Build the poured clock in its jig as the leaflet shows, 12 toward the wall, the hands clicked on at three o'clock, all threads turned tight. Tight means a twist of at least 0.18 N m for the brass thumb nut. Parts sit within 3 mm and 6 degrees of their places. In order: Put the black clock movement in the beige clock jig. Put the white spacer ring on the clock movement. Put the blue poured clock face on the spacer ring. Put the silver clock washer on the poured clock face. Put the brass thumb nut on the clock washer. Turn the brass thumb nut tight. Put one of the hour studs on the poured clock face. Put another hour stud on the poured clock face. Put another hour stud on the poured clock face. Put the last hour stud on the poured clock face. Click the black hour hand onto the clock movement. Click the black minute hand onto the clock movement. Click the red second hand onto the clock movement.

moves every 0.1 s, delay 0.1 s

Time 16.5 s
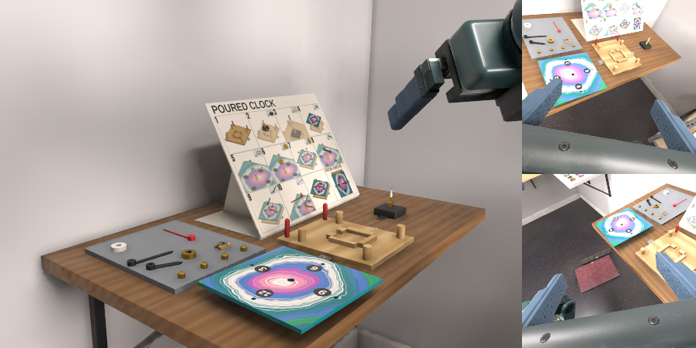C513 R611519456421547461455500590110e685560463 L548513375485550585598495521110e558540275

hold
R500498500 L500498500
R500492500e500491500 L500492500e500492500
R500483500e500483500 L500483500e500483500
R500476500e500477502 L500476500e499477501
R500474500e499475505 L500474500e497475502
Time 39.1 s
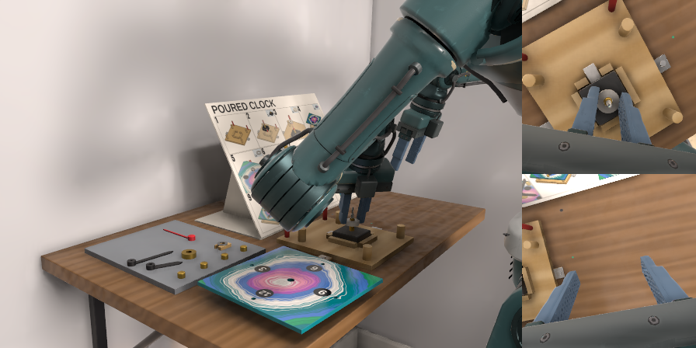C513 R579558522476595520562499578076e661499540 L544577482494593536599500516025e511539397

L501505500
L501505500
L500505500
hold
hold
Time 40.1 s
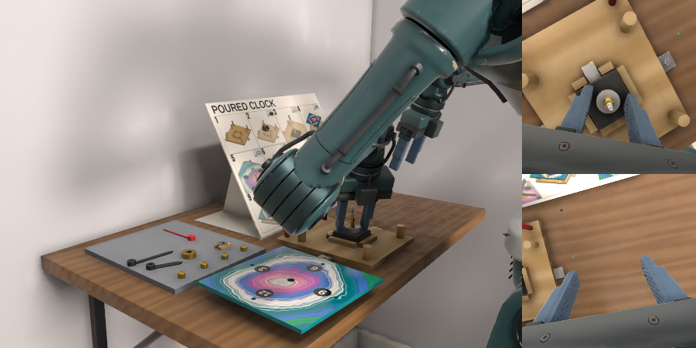C513 R579559522476595520562499578076e661499540 L544580482494593536599500516040e512539397

hold
R493502490500494500500 L500487500
R485504478500487499500 L498474498500501500536
R476507465500480499500 L492467489499504500500
R470508457500476498500 L483470476498508500500
R468510451500473498500 L474482463498512501500
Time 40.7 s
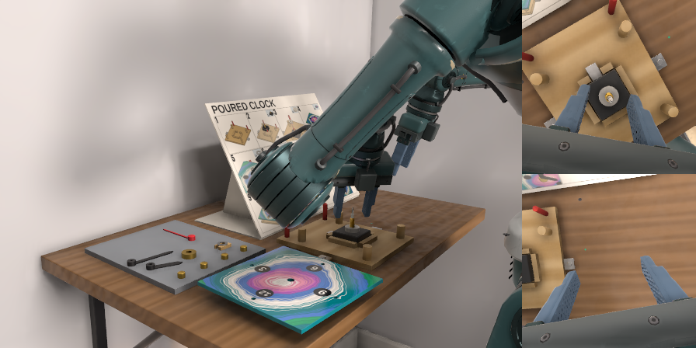C513 R574560513473595516548499588076e654503541 L543572480495593535599500514052e509537397

R467509450500471498500 L468496453498515501500
R468509449500471498500 L466504449497517500500
R468509449499471498500 L466505448497517500500
R468510449499471498500 L466505448497517500500
R468509450499471499500e448507484 L466504448497517501500
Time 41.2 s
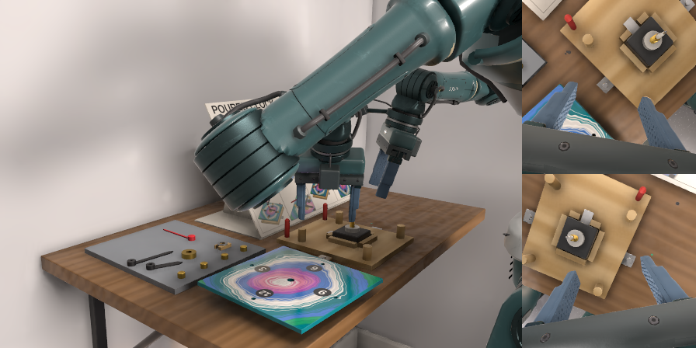C513 R557565487472596501498498600076e628514538 L527568457503595532599502487076e497523369

R468509450499472499500e449503481 L465504449497516501500
R469509450500472498500 L465504449498516501500
R469509451500471498500 L465504448498517500500
R471509453499472499500 L465505448497517500500
R474509459499476499500 L465504449497517501500
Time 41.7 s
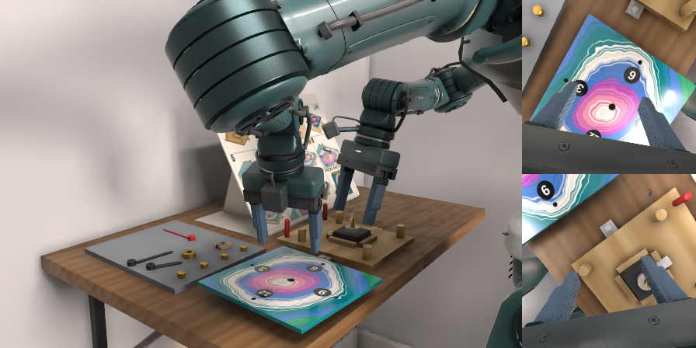C513 R541570460479597488448499585076e600516526 L509570429510596526591501458076e498498342

R480511467500481499500 L466504451497517501500
R488514480500488500500 L470504456498515501500
R496516492 L476505465498512500500
R499511499 L486510478499507500500
L494513491499503500500
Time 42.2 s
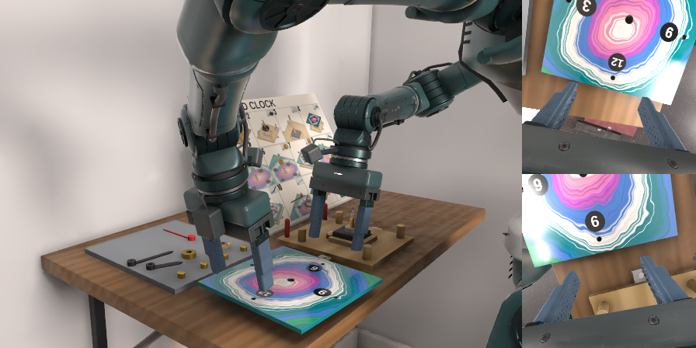C513 R533576446484597482425501567076e588518515 L493572407515597519577501437076e503482332

L498510497
L500504499500501501500
hold
hold
R501504500 L499504501
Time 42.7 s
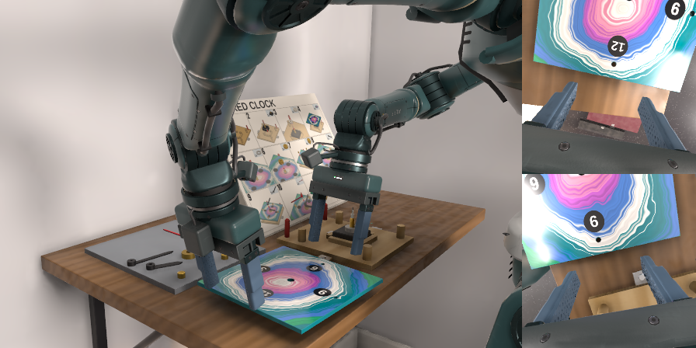C513 R533577446484597482426500567076e589518514 L491576402515597517574500433076e503483332

R502508499 L499509501
R502512499500499499500 L500514501
R501513498 L501516501
R500513497 L501515501
R499512497 L502513502
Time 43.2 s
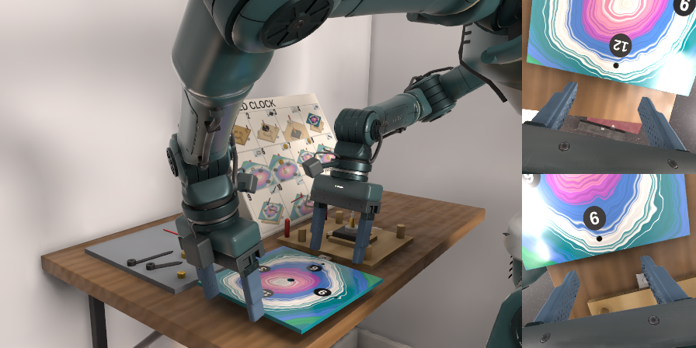C513 R533581445485597481425501566076e589520513 L491580403515597517574500433076e502487333

R498509497 L503509503
R497505497 L503505504
R496502496 L503502504
R496501495 L504501504
R496500495 L504500505
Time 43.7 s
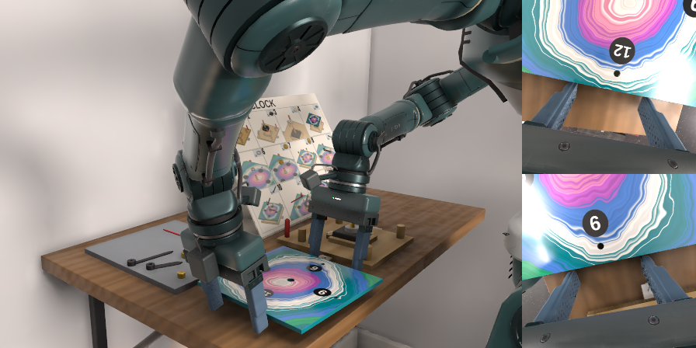C513 R532586443485597481425501566076e588522511 L492585404515597517574500433076e501490335

R496500496 L504500504
R496499496 L504499505
R496499495 L505499506
R496499495
hold
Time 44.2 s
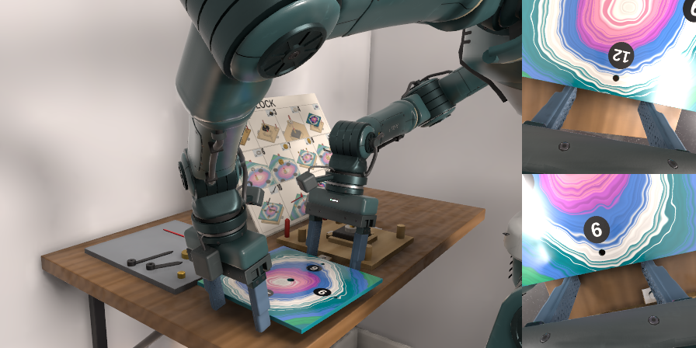C513 R531586442486597482425501566076e587522509 L493586405514598516574500433076e501491335

L506500506
hold
R496497495 L506498506
R496489495 L506489506
R497477495498501502500 L506478508502501499500
R501466499498504502500 L506469516502504499500
R507463505498508502500 L507466526502508499500
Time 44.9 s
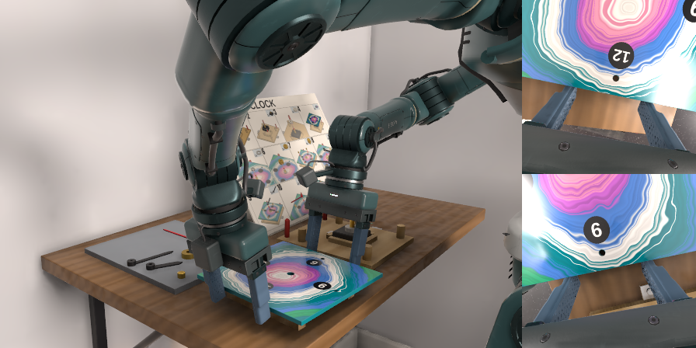C513 R531584442486598483425501566076e587520510 L493583405514598516574500433076e502488334

R514471514498513501500 L509473543502514498500
R520481520498518501500 L511484555502518498500
R522488524498520502500 L512491563502520498500e480542547
R522490523498520502500 L513492563502521498500
R521491522498521501500 L515492563502521498500
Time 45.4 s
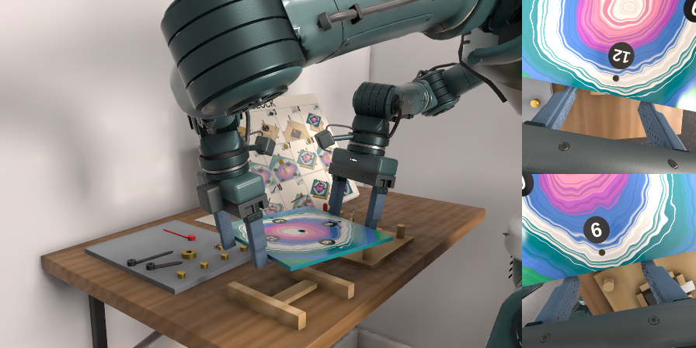C513 R540571451483598487441501581076e595518521 L494570422517598512558500419076e496500346

R520491519498521501500 L517493560502521498500
R518493513499520502500 L518496554502521498500
R517496507499520502500 L519498547501521498500
R516498501499520502500 L521499541501521498500
R515498499499520502500 L522500538501521498500
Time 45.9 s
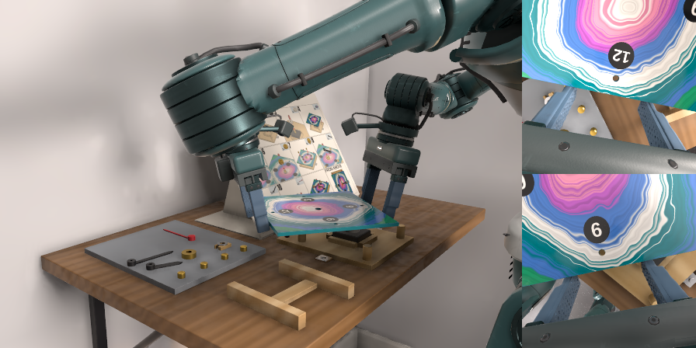C513 R554568461479598495479501598076e607520527 L499567453521598503521499402076e490512376

R513498498500520502500 L524500536501521498500
R512499498500521501500 L525500535501521498500
R511499498500521502500e503508494 L526501535501521498500
R509499499500520502500e497499499 L527501534501521498500
R508499500500520502500e492492503 L528501534500521499500
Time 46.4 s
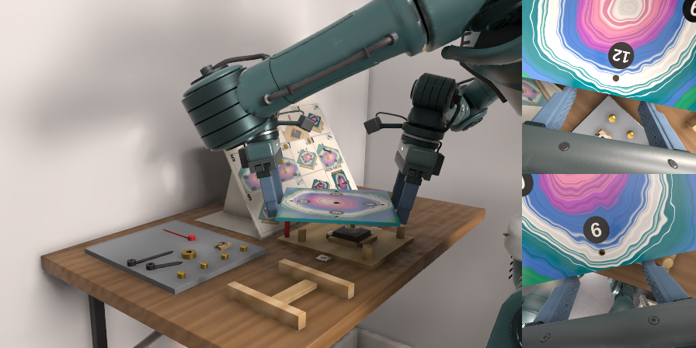C513 R563567460479598503516501599077e610526524 L508567472521598495484499401076e492514399

R507499501500521502500e488489504 L529501533500521499500
R505498502500520502500e487487504 L530500531500521498500
R504499503500520501500e487487503 L530500529500520498500
R503500503501517501500e487487502 L527501524500518498500
R501501504501514502500e490489502 L523503519499514498500
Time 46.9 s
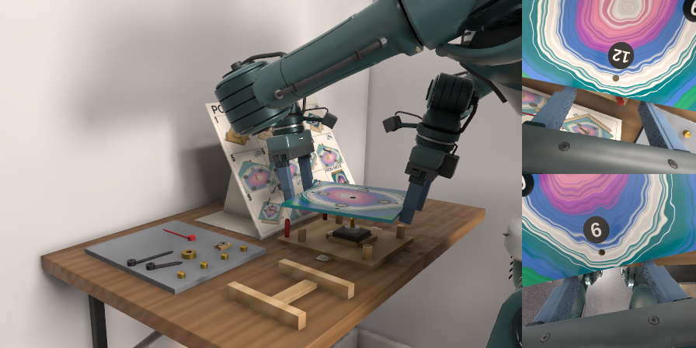C513 R568567460481598510550501587077e604522525 L521567489518598488449499414076e499513421

R499505504501509502500e494491503 L516507511499509499500
R498509504e497494503 L509510503500505499500
R497506504 L505508499
R496502504501501501500
hold
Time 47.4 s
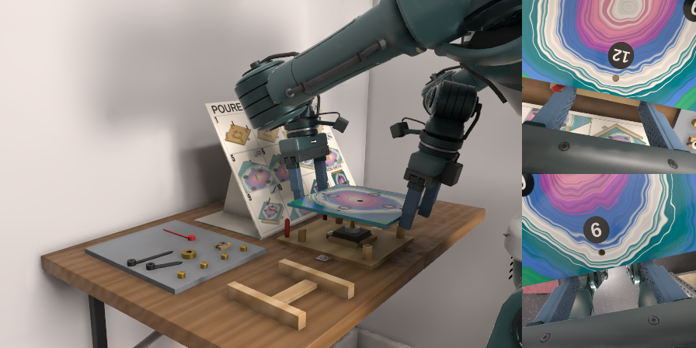C513 R570570460482598512561501579076e601519525 L526570495516598486438499421076e504513428

hold
hold
R495500505 L502502498
R493502506 L501503500
R492503507 L500503501
R492502507 L500503501
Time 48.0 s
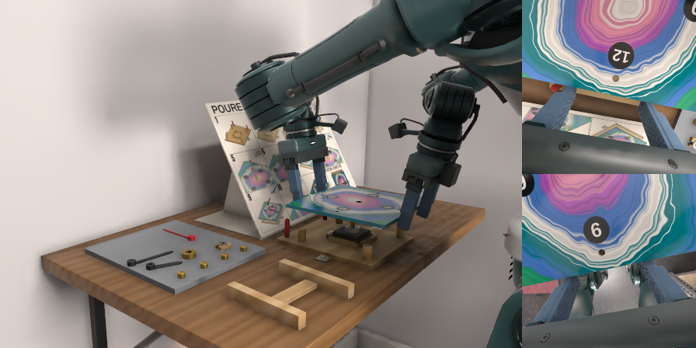C513 R569571460483598512561501579076e601519525 L525570496516598486438499421076e505513429

R492502506 L500503501499502499500
R492502506501502502500 L501504501
R493504506 L501505500
R494504506 L502505499
R495505505502501501500 L502506498
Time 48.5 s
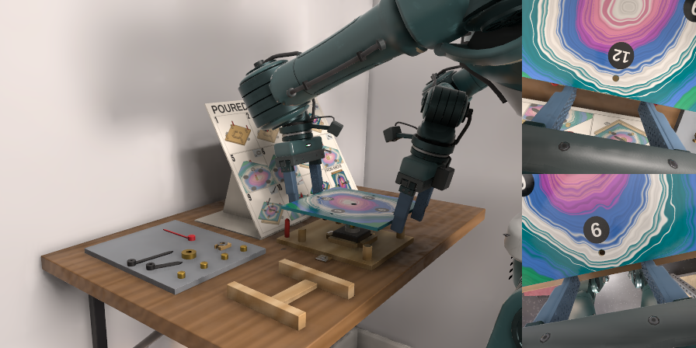C513 R567573461482598512562501578076e602519526 L524572497516598486438499422076e506513430

R496505505 L503507498
R496505504 L504507498
R497505504 L504507498
R497505504 L504507497
R496505504 L504507497
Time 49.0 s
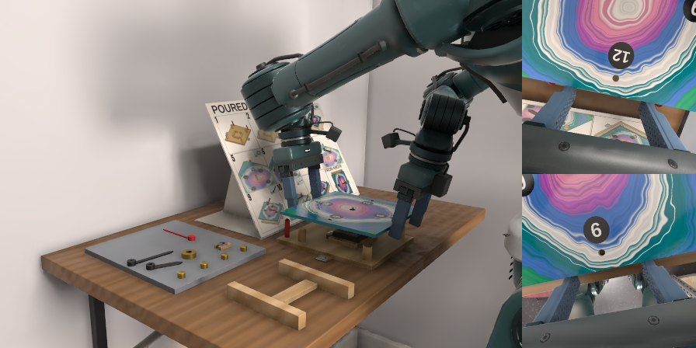C513 R567576462482598513562501578076e602520525 L523575498516598486437499422076e507513430

R496505505 L504506497
R496506505 L504506498
R497506505 L504507498
R497505504 L504507497
R497505504 L504507497
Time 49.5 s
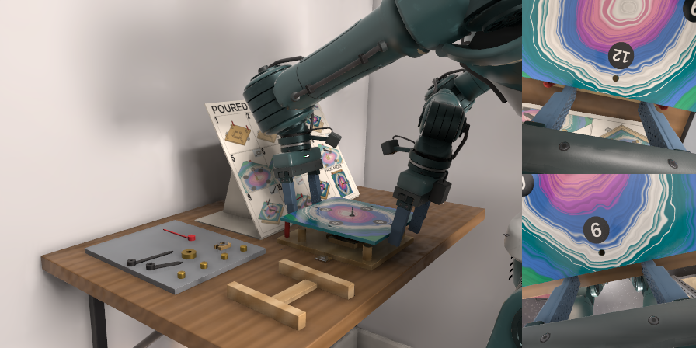C513 R566579462482598513562501578076e603521525 L523578498516598486438499422076e507514431

R496505504 L504507497
R496506504 L504507497
R496505504 L504507497
R497505505 L504507497
R497505505 L504507497
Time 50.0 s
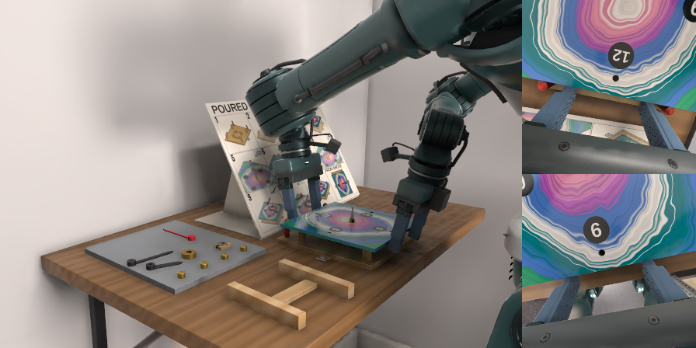C513 R566582461482598513562501578076e604522524 L523581498516598486437499422076e508516431

hold
hold
hold
R498501503 L502502499
R500501501 L500502501
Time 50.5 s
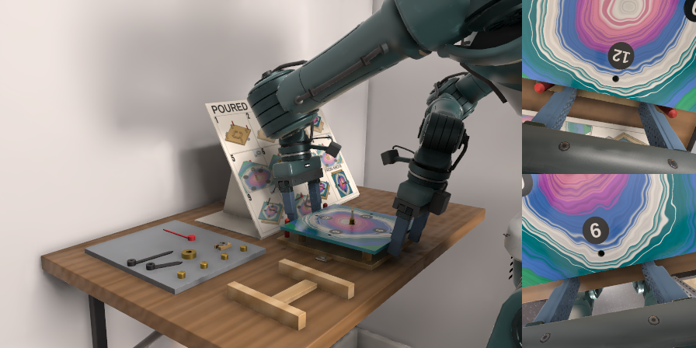C513 R567583462482598513562501578076e604522524 L523582497516598486437499422076e509516431

R504501499 L497502503
R507500496 L494501505
R505500496 L495500504
hold
hold
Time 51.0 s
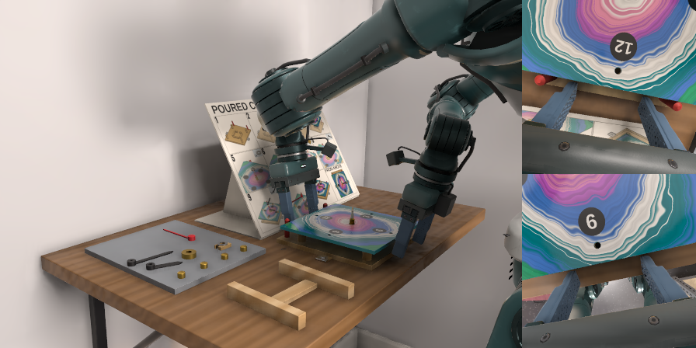C513 R568584461482597514563501578076e605524523 L522583499517597485437499422076e510515433

hold
R500488499 L499487501
R501475500e494489504 L498474500500499501460
R503464506e495482510 L494466494500493502460
R506460517 L490469486500486502460
R508469534501500501500 L487482478500478503467
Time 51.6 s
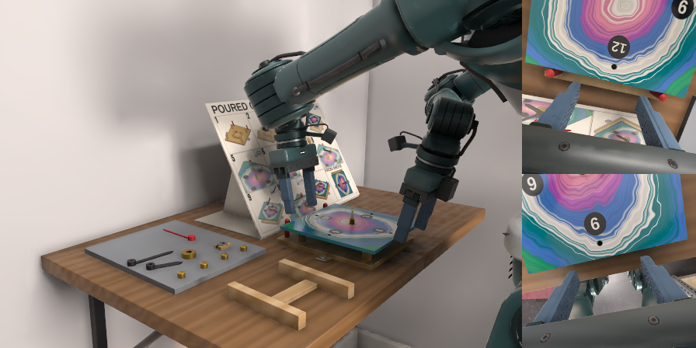C513 R569577461481597514563501578076e603519525 L521576499516598486438499422069e506512431

R509481549502500501500 L485495473500474504500
R511488557502500501500 L484504472499472504500
R511488558502500501500 L482505474499471504500
R511488558502500502500 L480504476500471504500
R511489557e559468514 L478504477500472504500e491506469
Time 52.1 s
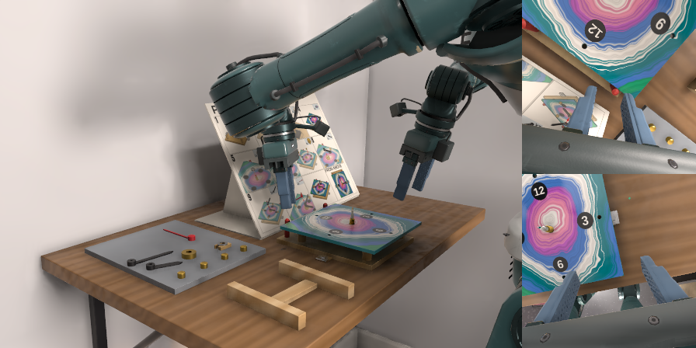C513 R573564483480597516563500578076e624505541 L513570487514599492477496403032e496513414

R510489556502500501500e556469507 L475504479499472505500e493505473
R510489555502501501500e551474501 L474504482499471505500
R509491547502501501500e542482497 L472503485500471505500
R508493539e532487495 L470504486500472504500
R505498526501500501500e520491496 L468504488500472504500
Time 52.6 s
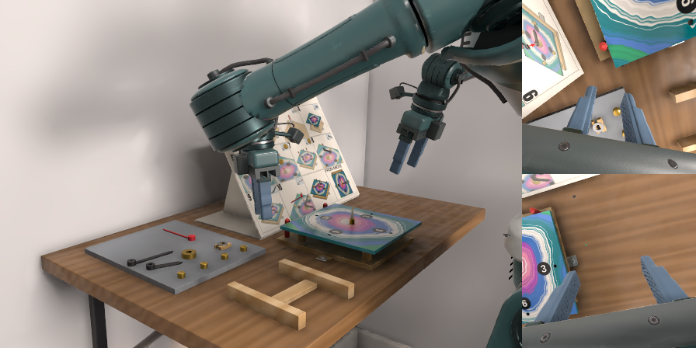C513 R578558514477595519563500578076e652491544 L499572475508600499534496406032e492515400

R503504515e510497497 L468504490499473505500
R501505506501500500500 L472504492499476504500
L476503494500480503500
L483506496500486503500
R500500500 L490508498500492502500
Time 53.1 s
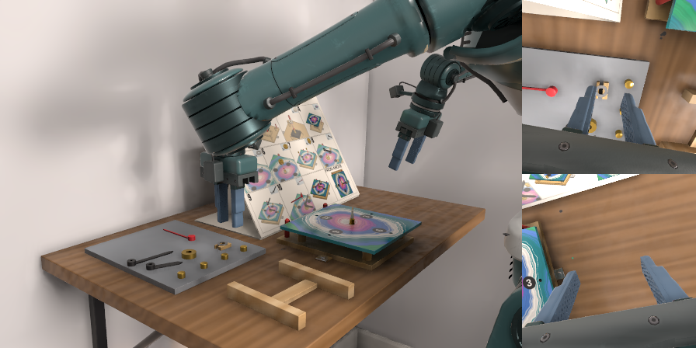C513 R579559522476595520563499578076e658489543 L484574470501600500572499431032e491515394

L497506499
hold
L500500500500500500500
hold
L500501500
L500509501
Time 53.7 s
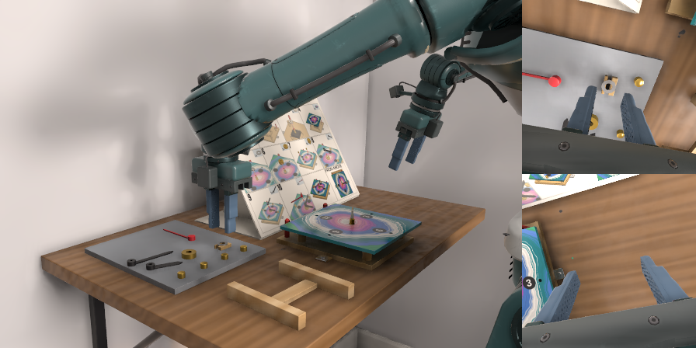C513 R579559522476595521563499578076e658489543 L482577469500600500577500436032e492516394

L500518501
L500519500
L500514500
L500507500
hold
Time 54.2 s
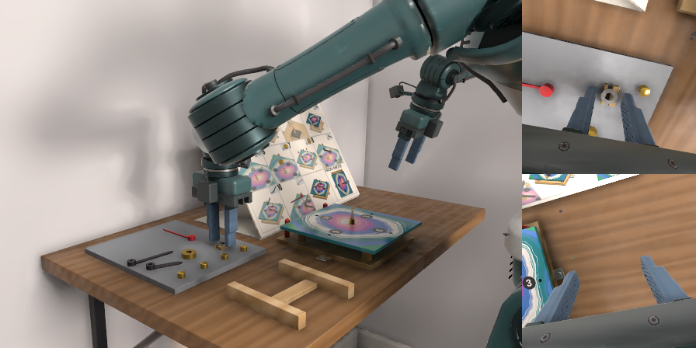C513 R579559522476595521563499578076e658489543 L482584469500600500577500436032e493518395

hold
L500500500500500500468
hold
hold
hold
hold
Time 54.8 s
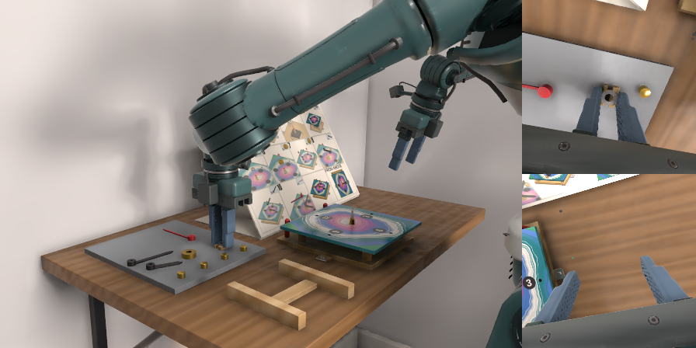C513 R579559522476595521563499578076e658489543 L482584469500600500577500436019e493518395

hold
L499488500
L501477501
L513469503
L528470505
L543478508
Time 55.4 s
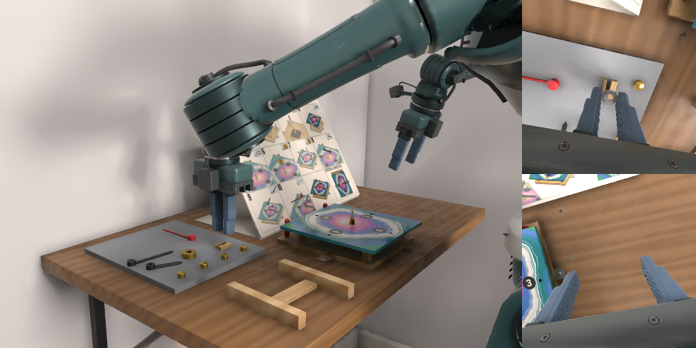C513 R579559522476595521563499578076e658489543 L482578469500600500577501436019e492516394

L552488510
L558495510
L558495511
L557495511
L557495510500500500500e516514524
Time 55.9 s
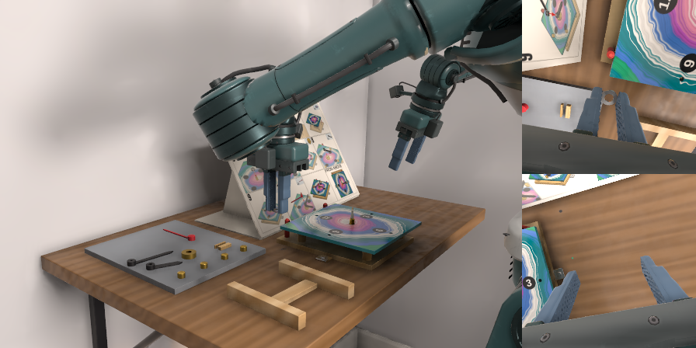C513 R579559522476595521563499578076e658489543 L507569474500600500577500436019e494518401

L556496510
L553496510
L544496509
L536498507e512502520
L523503504e506498512
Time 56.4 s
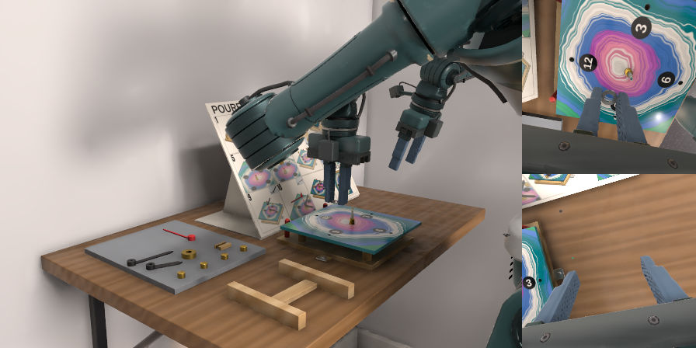C513 R579559522476595521563499578076e658489543 L538567480499600500577501436019e503524415

L511508502e501497505
Le499498501
L500503500
hold
hold
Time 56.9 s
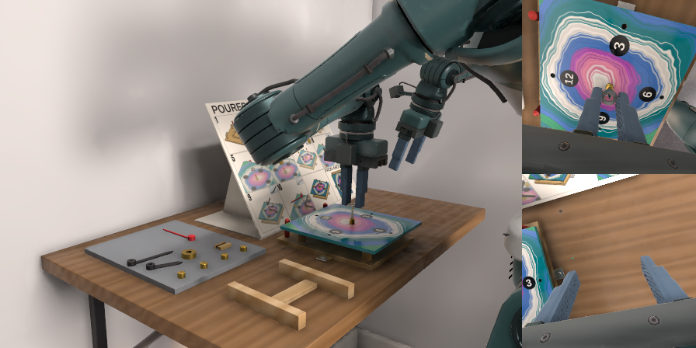C513 R579559522476595521563499578076e658489543 L544569482499600500577501436019e505523418

L500501499
L499502497
L499504497
L500505498
L500506500
L500505500
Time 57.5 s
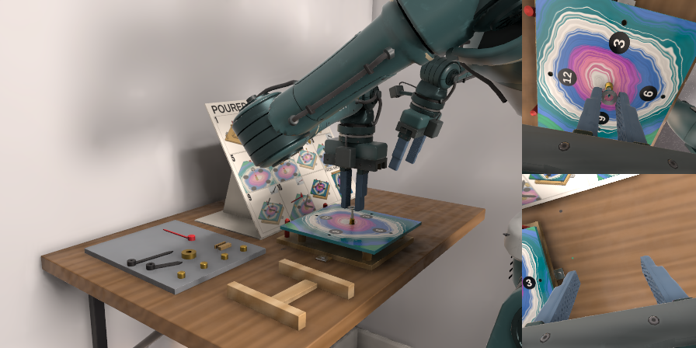C513 R579559522476595521563499578076e658489543 L544570481499600500577500436019e504523417

L500505500
L500506500
L500506500
L500506500
L500506500
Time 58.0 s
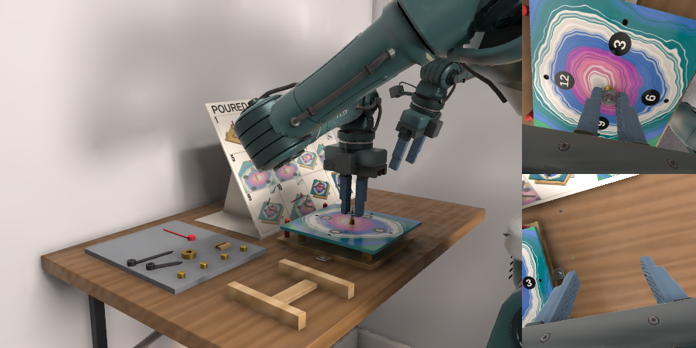C513 R579559522476595521563499578076e658489543 L544573481499600500577501436019e505524417

L500505500
L500505500
L500505500
L500506500
L500506500
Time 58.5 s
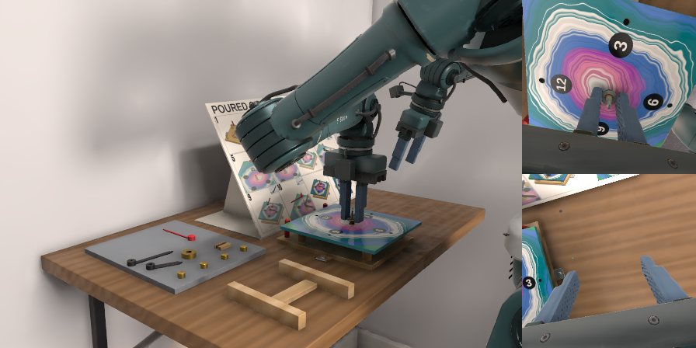C513 R579559522476595521563499578076e658489543 L544576481499600500577501436019e505525416

L500504500
L500502500
hold
hold
L500501500500500500513
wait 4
